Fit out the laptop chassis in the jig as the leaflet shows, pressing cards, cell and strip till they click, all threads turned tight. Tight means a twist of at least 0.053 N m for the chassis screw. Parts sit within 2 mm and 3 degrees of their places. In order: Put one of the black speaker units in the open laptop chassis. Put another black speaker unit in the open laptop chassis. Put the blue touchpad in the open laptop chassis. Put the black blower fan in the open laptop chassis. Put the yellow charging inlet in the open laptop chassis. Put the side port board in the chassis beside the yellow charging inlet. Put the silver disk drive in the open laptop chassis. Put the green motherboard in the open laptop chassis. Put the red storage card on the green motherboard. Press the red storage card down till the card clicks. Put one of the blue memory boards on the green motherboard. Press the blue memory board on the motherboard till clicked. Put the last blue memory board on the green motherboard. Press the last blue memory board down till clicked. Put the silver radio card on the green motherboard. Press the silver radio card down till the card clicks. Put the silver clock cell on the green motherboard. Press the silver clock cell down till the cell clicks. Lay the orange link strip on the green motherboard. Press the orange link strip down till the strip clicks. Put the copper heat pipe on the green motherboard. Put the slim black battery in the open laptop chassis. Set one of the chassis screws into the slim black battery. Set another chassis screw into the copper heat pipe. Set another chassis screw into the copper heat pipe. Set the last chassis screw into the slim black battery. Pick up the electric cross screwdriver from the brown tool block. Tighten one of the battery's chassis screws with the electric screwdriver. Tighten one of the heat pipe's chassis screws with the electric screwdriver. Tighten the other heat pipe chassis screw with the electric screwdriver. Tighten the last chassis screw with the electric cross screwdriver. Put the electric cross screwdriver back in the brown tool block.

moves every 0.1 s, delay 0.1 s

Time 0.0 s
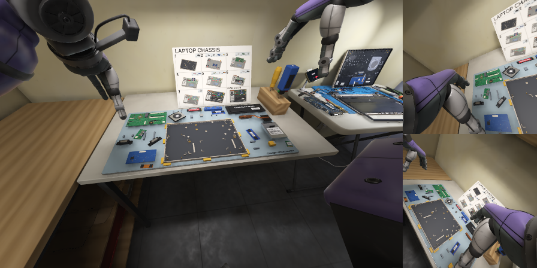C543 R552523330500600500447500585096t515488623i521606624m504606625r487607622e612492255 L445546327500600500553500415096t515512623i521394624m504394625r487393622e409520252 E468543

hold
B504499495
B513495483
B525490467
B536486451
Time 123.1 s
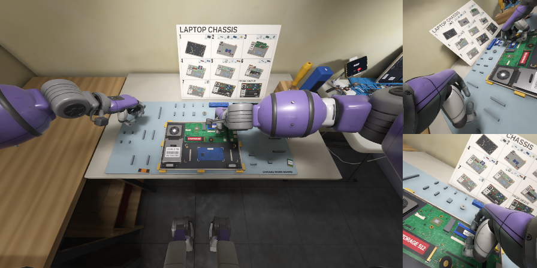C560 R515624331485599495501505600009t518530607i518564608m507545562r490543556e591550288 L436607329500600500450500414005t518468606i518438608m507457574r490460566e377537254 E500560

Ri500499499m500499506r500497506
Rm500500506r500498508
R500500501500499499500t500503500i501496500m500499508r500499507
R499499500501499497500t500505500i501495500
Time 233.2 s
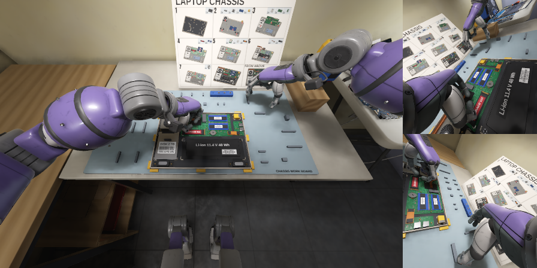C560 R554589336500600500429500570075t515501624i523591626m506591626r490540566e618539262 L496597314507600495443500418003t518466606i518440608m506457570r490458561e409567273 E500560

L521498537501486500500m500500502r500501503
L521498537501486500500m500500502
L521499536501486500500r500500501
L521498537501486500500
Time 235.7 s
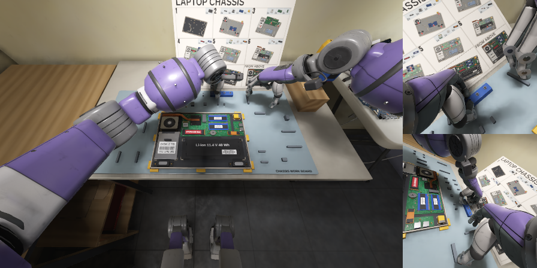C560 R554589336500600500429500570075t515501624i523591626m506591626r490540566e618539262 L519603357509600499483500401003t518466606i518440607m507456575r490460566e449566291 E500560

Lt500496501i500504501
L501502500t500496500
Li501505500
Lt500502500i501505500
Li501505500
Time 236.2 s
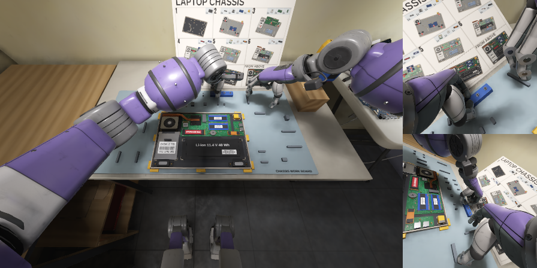C560 R554589336500600500429500570075t515501624i523591626m506591626r490540566e618539262 L520603357509600499483500401000t517464607i519443608m507456575r490460566e449566291 E500560

Li500501500
Lt500497499i500502499m500500499r500500499
Lt500494498i500504498m500500497r500500497
hold
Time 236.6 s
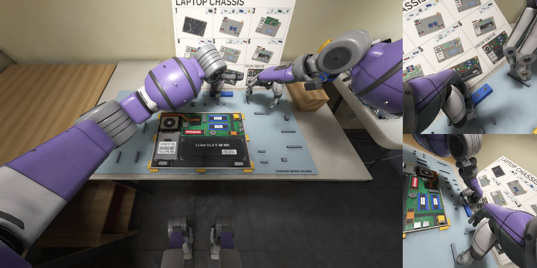C560 R554589336500600500429500570075t515501624i523591626m506591626r490540566e618539262 L520603357509600499483500401000t517465606i519446608m507456574r490460566e449566291 E500560

Lt501495498m500500497r500500497
Lm500500497r500500497
Lm500500497
Lm500500497r500500497
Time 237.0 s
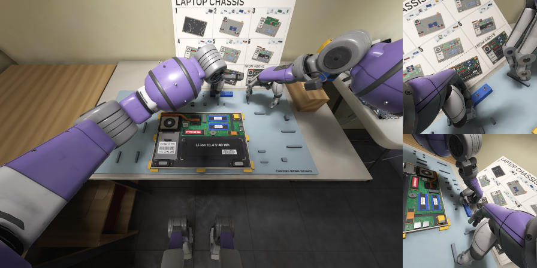C560 R554589336500600500429500570075t515501624i523591626m506591626r490540566e618539262 L520603357509600499483500401000t517464606i519446608m507456570r490459561e449566291 E500560

hold
Lm500500497r500499497
hold
Lt501497498i501504498
L500502499t500499499i500501499m500500501r500501501
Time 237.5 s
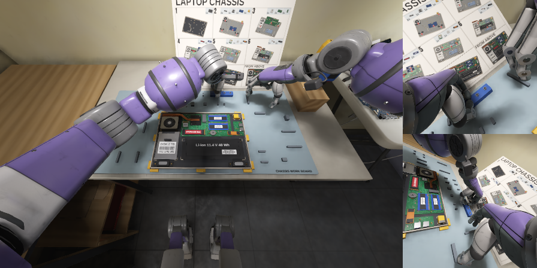C560 R554589336500600500429500570075t515501624i523591626m506591626r490540566e618539262 L520603357509600499483500401000t517464606i519446608m507456566r490459558e449566291 E500560

L500501499t500501500i500499500m500500502
Lt500502500i500498500
Lt500503500i500498500
L500501500i500497500
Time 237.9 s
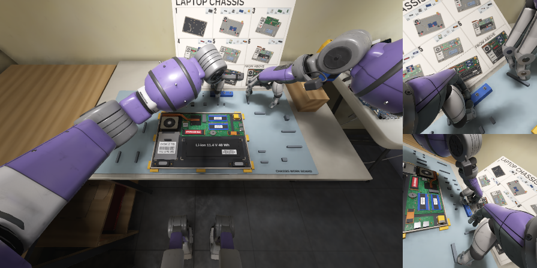C560 R554589336500600500429500570075t515501624i523591626m506591626r490540566e618539262 L520603357509600498483500401000t517465606i519445607m507456568r490460559e449566291 E500560

L500502500
Li499498501
L500502500t500501501i499498501
Lt500502501i499498502
hold
Lt500499501i500501501m499500506r500500507
L499502500t500496501i500504501
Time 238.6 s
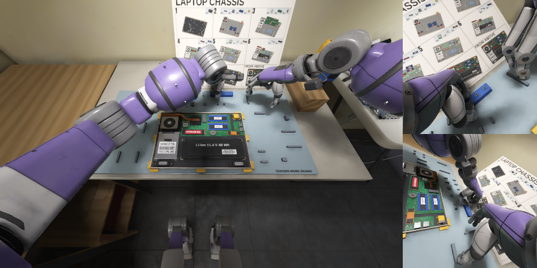C560 R554589336500600500429500570075t515501624i523591626m506591626r490540566e618539262 L520603357509600499483500402002t517467606i519443607m507456568r490460559e449566291 E500560

hold
Lt500496500i500505500m500500502
L499503500t500496500
Lt500499499i500502499
Lt501497497i501504497m500500498r500500498
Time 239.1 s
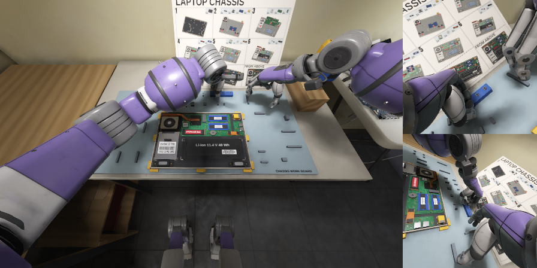C560 R554589336500600500429500570075t515501624i523591626m506591626r490540566e618539262 L520603357509600499483500402000t517464607i519446608m506457574r490460566e449566291 E500560

Lt501496497m500500497r500500497
Li501505498m500500497
Lm500500497r500500497
Lm500500497r500500497
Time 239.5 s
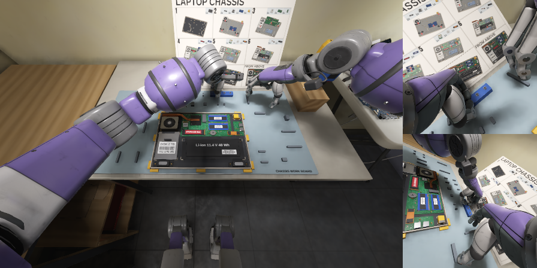C560 R554589336500600500429500570075t515501624i523591626m506591626r490540566e618539262 L520603357509600499483500402000t518464606i519446608m506457571r490460563e449566291 E500560

hold
Lm500500497r500500497
hold
Lm500500497r500499497
hold
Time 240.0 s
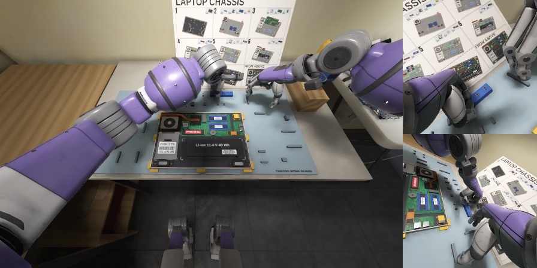C560 R554589336500600500429500570075t515501624i523591626m506591626r490540566e618539262 L520603357509600499483500401000t518465606i519446608m506456567r490460559e449566291 E500560

L499500499m500500497r500499498
L499498499
L500496500m500499498r500499499
L500493499
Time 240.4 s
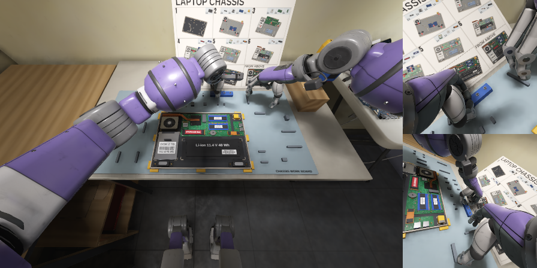C560 R554589336500600500429500570075t515501624i523591626m506591626r490540566e618539262 L519603357509600498483500401000t518464606i519446608m506456564r490458557e449566291 E500560

L499490497
L496489494
L492489488t500497499i501504498
L488492481t500498499i501503498m500500502r500500502e481502497
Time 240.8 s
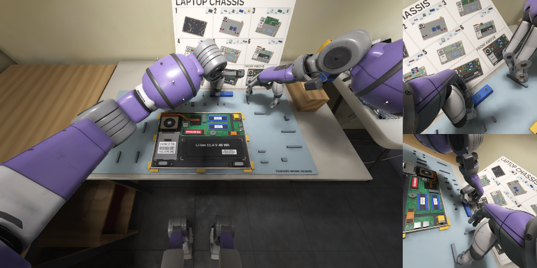C560 R554589336500600500429500570075t515501624i523591626m506591626r490540566e618539262 L519599355509600498483500401000t518464606i519446608m506455563r490458556e448565291 E500560

L484495474i500503498m500500503e476504494
L481497469r500501503
L480497466t500497499i500503498
R500501500 L479498464t500496498i501504498r499500500
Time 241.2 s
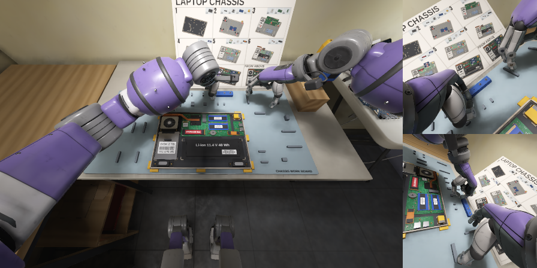C560 R554589336500600500429500570075t515501624i523591626m506591626r490540566e618539262 L513596345509600499483501401000t518465606i519446608m506456565r490458558e438567288 E500560

L478499465m500500499
L478500465t500495497i501505497r500499498
L479500466m500500498r500499498e475504486
L481502468t501494497e477502486
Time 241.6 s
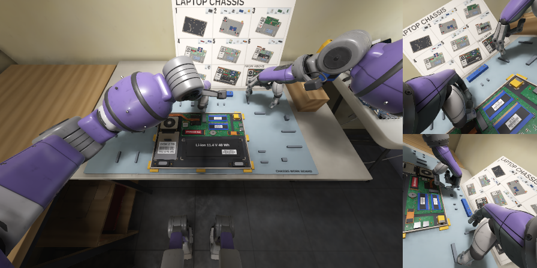C560 R554589336500600500429500570075t515501624i523591626m506591626r490540566e618539262 L504596331509600499483501401000t518465606i519446608m506456565r489458558e427571282 E500560

L484505473m500499498
L488508480
L493511489t500495498r500500499
L497511496t500497499i501503499m500501501r500500501
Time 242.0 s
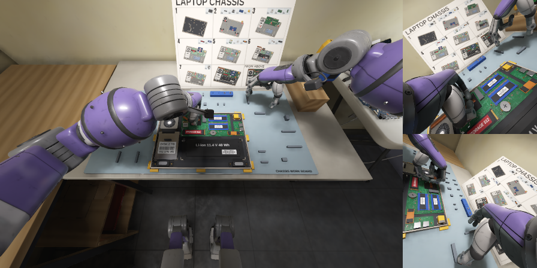C560 R554589336500600500429500570075t515501624i523591626m506591626r490540566e618539262 L497598319509600499483500401000t518465606i519446608m506455563r490457557e419573276 E500560

L499508500m500501503r500501502
Lm500501504r500501503
Li500503498
hold
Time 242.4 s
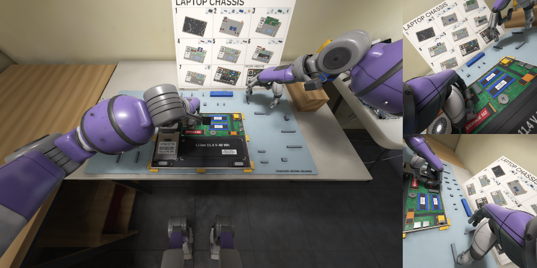C560 R554589336500600500429500570075t515501624i523591626m506591626r490540566e618539262 L496601318509600498483500401000t517465607i519447609m506456565r490458558e417574274 E500560

hold
hold
L500501500m500500501r500501501
L500502500
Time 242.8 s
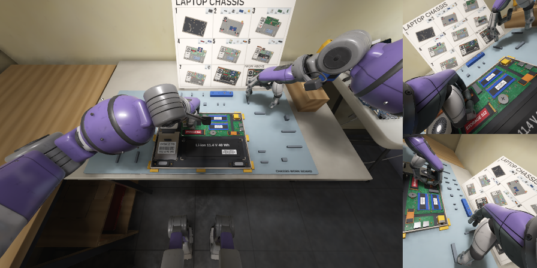C560 R554589336500600500429500570075t515501624i523591626m506591626r490540566e618539262 L496601318509600498483500401000t517465607i519447608m507456567r490458559e418574274 E500560

L500503500
L500503500
L500503500
L500502500
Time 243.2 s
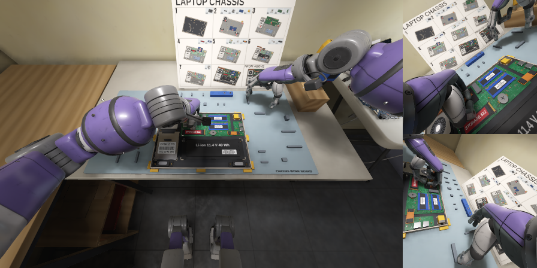C560 R554589336500600500429500570075t515501624i523591626m506591626r490540566e618539262 L496602318509600498483500401000t517465607i519447608m507456567r490459560e418574274 E500560

hold
Lt500498499
Lt500497499i500501500
Li500502500r500499500
Lt500497498i500502499m500500499r500499499
R504500500 Lt500497499i500501499
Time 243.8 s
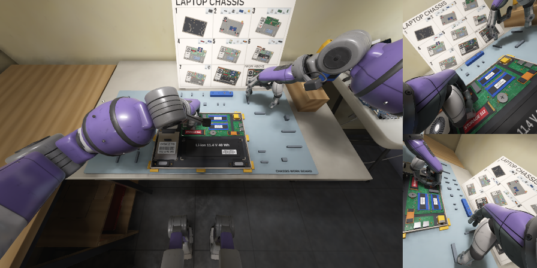C560 R554589336500600500429500570075t515501624i523591626m506591626r490540566e618539262 L496602318509600498483500401000t517463606i519450607m507456567r490459560e417574273 E500560

R510500500 Lt500500499i499496500m500500502r500501502
R516500500 Lt500503500i499491501m500499504r500501505
R519500500 Lt500504500i499490501m500499504r500502507
R515500500 Lm500499503
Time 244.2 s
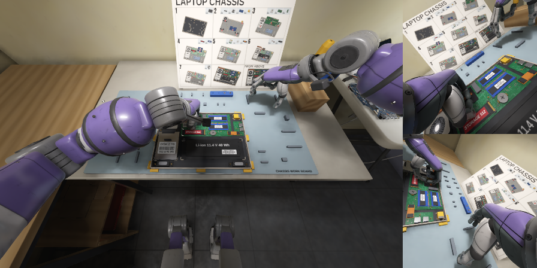C560 R558589336500600500429500570075t515501624i523591626m506591626r490540566e619538260 L496602318509600498483500401000t517464606i519444607m507456570r490459563e417574273 E500560

R508500500
L502496503m500500502
L506490508m500501503
L513486517
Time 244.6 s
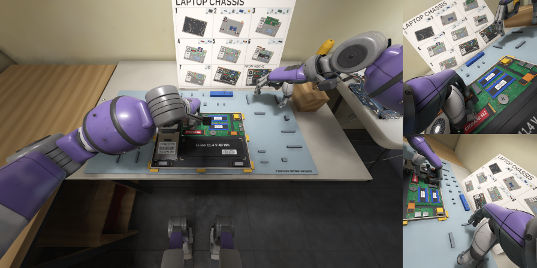C560 R562589336500600500429500570075t515501624i523591626m506591626r490540566e620538259 L497601319509600498483500401004t517467606i518439608m507455572r490460566e418574274 E500560

L521488527
L527491535e531491524
L530494539e534489524
L532496541e537488522
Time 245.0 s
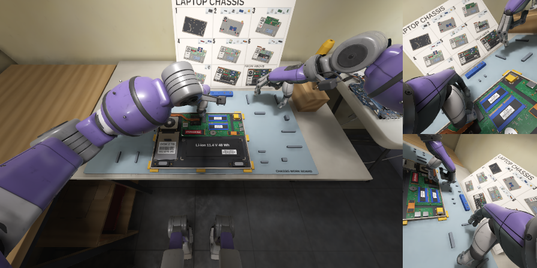C560 R561589336500600500429500570075t515501624i523591626m506591626r490540566e620538259 L506597331508600498483499401004t517467606i518439608m507456574r490460566e427572282 E500560

L532497541
L532498541
L531499541
L525503533
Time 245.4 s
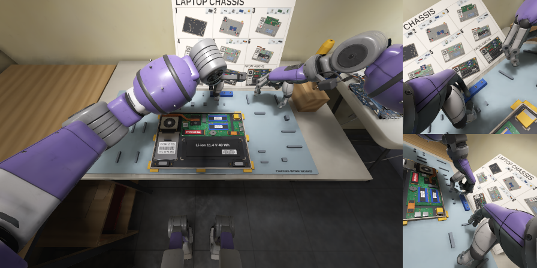C560 R561589336500600500429500570075t515501624i523591626m506591626r490540566e620538259 L519596348508600497483499402004t517467606i518439608m507456574r490460566e443566290 E500560

L518509523
L510510513
L504507505
L500503501
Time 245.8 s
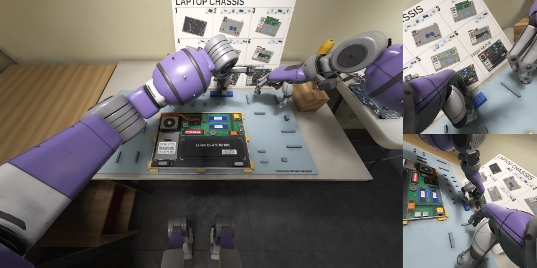C560 R561589336500600500429500570075t515501624i523591626m506591626r490540566e620538259 L526598357508600498483499402004t517467606i518439608m507456574r490460566e454563293 E500560

hold
hold
hold
L500506500
L500510500
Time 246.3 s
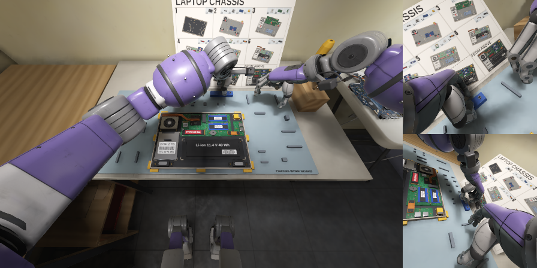C560 R561589336500600500429500570075t515501624i523591626m506591626r490540566e620538259 L526599357509600498483500401004t517467606i518439608m507456574r490460566e454564293 E500560

L500512499
L500508500501500500500
L499505500
hold
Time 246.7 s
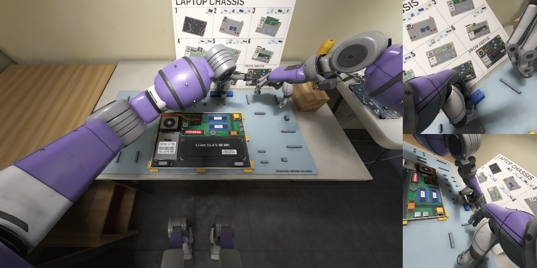C560 R561589336500600500429500570075t515501624i523591626m506591626r490540566e620538259 L526603357509600499483501402004t517467606i518439607m507456574r490460566e454565291 E500560

Lt500500501
hold
Lt500498501i500502501
Lt500496501i500504501
Li500505500
Li500505500
Lt500501500i501505500
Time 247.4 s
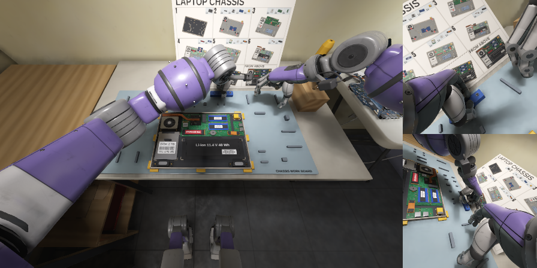C560 R561589336500600500429500570075t515501624i523591626m506591626r490540566e620538259 L526603357509600499483501401000t518464607i518442608m507456574r490460566e454566292 E500560

Lt500503500i501505500
Lt500502500i500501500
Lt500498499i500502499m500500499r500499498
Lt500496498i500503498m500500497r501500497
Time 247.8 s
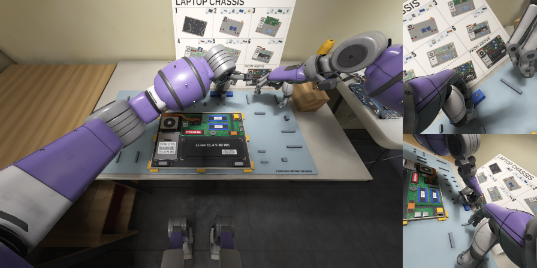C560 R561589336500600500429500570075t515501624i523591626m506591626r490540566e620538259 L525603357509600499483501401000t518465606i519446608m507456574r490460566e454566291 E500560

hold
Lt501496498i501505498m500500497r500500497
Lm500500497r500500497
Lm500500497r500500497
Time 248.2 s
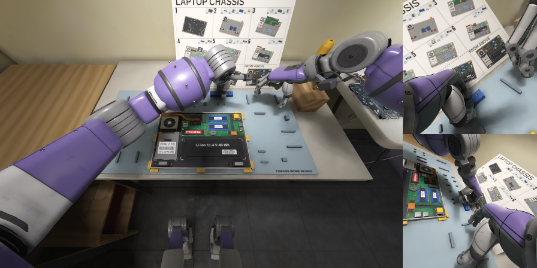C560 R561589336500600500429500570075t515501624i523591626m506591626r490540566e620538259 L526603357509600499483501401000t518464606i519446608m507456571r490460563e454566291 E500560

Lm500500497r500500497
hold
L500502499m500500497r500499497
L500500499
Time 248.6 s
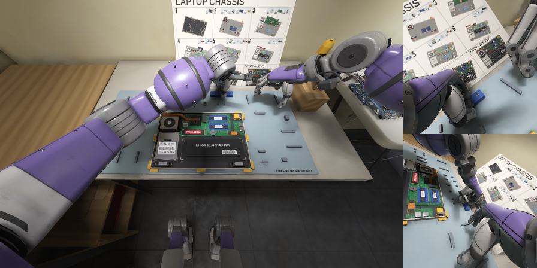C560 R561589336500600500429500570075t515501624i523591626m506591626r490540566e620538259 L525603357509600499483501401000t518464606i519446608m507456568r490460559e454566291 E500560

L500497499
L500495500t500495498m500500497r500499498
L500493500
L499491498t500497499i501503498m500499498r500498499
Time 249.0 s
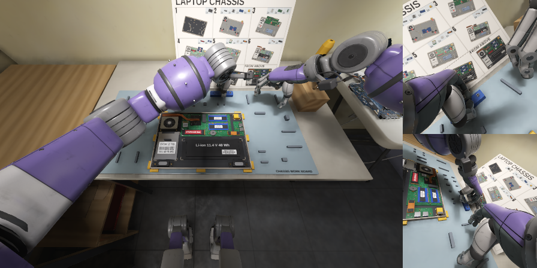C560 R561589336500600500429500570075t515501624i523591626m506591626r490540566e620538259 L525602357509600499483501401000t518464606i519446608m507456565r490459557e454565292 E500560

L496489495t500498499i500502499m500500501r500499501e493495502
L490490490m500500503r500500503e486498501
L485493485
L480496479m500500503r500501503
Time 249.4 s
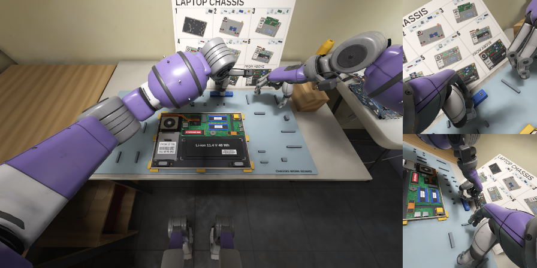C560 R561590336500600500429500570075t515501624i523591626m506591626r490540566e620538259 L523598354509600499483501401000t518464606i519446608m507456565r490458558e451564292 E500560

L476496476
L474497473t500497499i501503498r499500500
L472498472t500496498m500500499r500500499
L472499471i501504497m500500498r500499498
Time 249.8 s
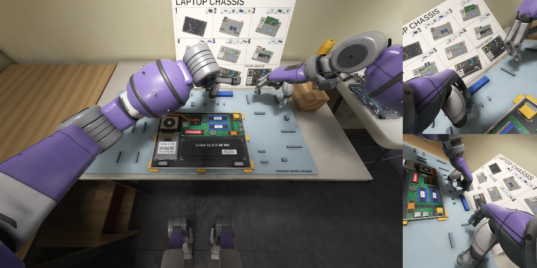C560 R561589336500600500429500570075t515501624i523591626m506591626r490540566e620538259 L513596343509600500483501401000t518464606i519446608m507456567r490458560e439568288 E500560

L472499471m500500497r500499498e468503486
L473501473m500500497r500499498
L476503476r500499498
L480506479
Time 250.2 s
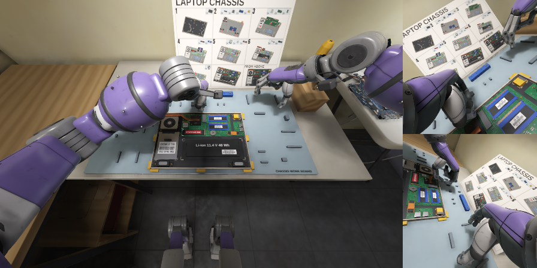C560 R561589336500600500429500570075t515501624i523591626m506591626r490540566e620538259 L502596332509600500483501401000t518464606i519446608m507456564r490457557e426570282 E500560

L485508484
L491510491
L497510497t500498499i500502499m500500501r500501501
L500508500499500500500m500500502r500501502
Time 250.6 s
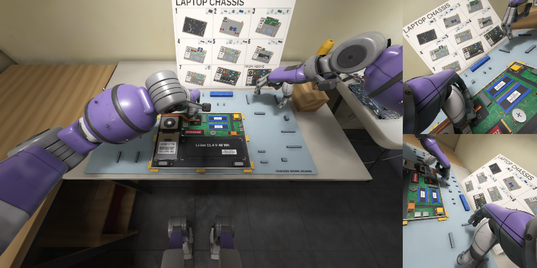C560 R561589336500600500429500570075t515501624i523591626m506591626r490540566e620538259 L496599326509600500483501401000t518464606i519446608m507456564r490457556e419572277 E500560

Lm499500503r500502503
hold
hold
L501500500
L501501500m500500502r500500501
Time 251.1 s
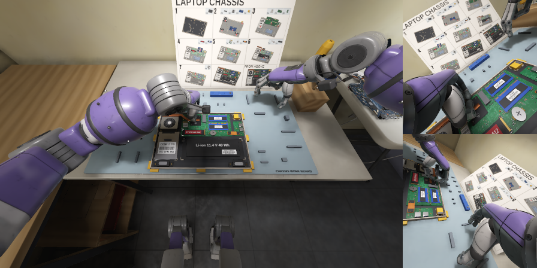C560 R561589336500600500429500570075t515501624i523591626m506591626r490540566e620538259 L496601326509600499483500401000t517464606i519446608m506456566r490459559e419573276 E500560

hold
hold
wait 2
L500501500
L500502500
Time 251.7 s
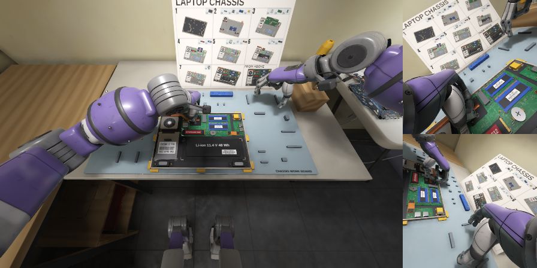C560 R561589336500600500429500570075t515501624i523591626m506591626r490540566e620538259 L496601326509600499483500401000t517464606i519446608m506456568r490459560e419573276 E500560

L500503500
L500503500
L500503500
hold
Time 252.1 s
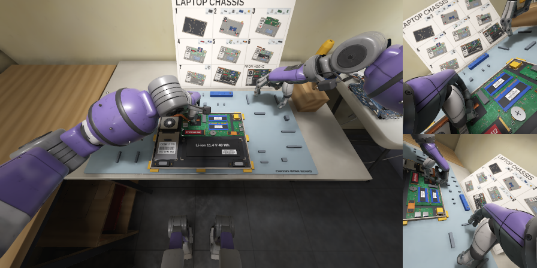C560 R561589336500600500429500570075t515501624i523591626m506591626r490540566e620538259 L496602326509600499483500401000t517464606i519446608m506456568r490459560e419573276 E500560

hold
Li500503498
hold
R501500499 Li500502499
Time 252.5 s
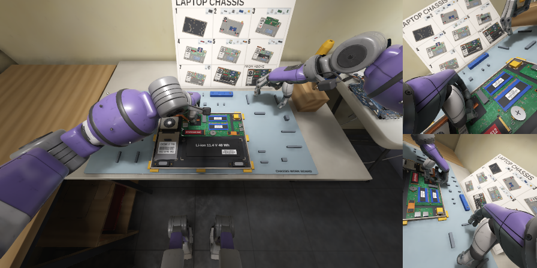C560 R561589336500600500429500570075t515501624i523591626m506591626r490540566e620538259 L496603326509600499483500401000t517464606i519446608m506456568r490459560e419573276 E500560

R507500493 Lt500499500i500501500
R515500485 L500500500t500501500i500499500
R524500475 Lt500502500i500498500
R529500470 Lt500503500i500497500
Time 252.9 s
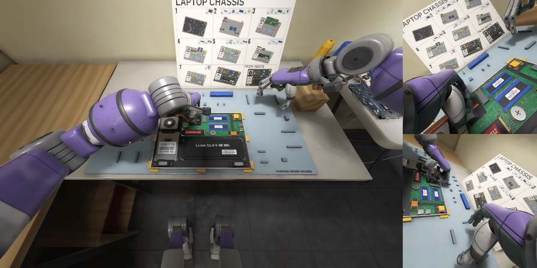C560 R564589333500600500429500570075t515501624i523591626m506591626r490540566e622537255 L497603326509600499483500401000t517464606i519446608m506456568r490459560e419573275 E500560

R528500472 Lt500504500i499495500m500500501r500500501
R522500478 L501499501t500501500m500501503r500501503
R512500488 L505493504
L510487509m500500502r500501503
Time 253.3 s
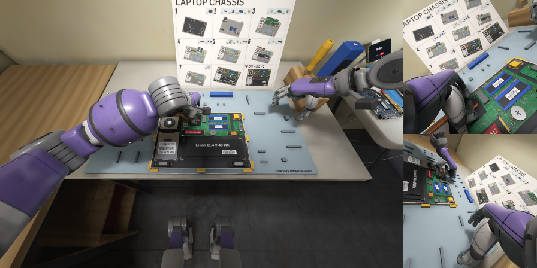C560 R575589323500600500429500570075t515501624i523591626m506591626r490540566e627532242 L497603326509600499483500401004t517467606i518441608m506456569r490459561e419573276 E500560

L520486518i500499500m500500502r500500502
R500500500 L529489525m500500502r500500502e531491523
L536492530m500500502r500500502
L537495532m500500502
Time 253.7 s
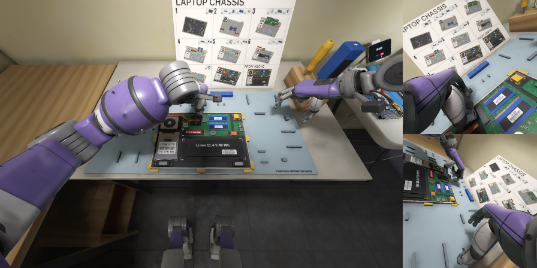C560 R576589321500600500429500570075t515501624i523591626m506591626r490540566e627531240 L504598333509600498483500401003t517467606i518439608m506457572r490460564e428571283 E500560

L537496532
L538497533
L538499533
L534501530
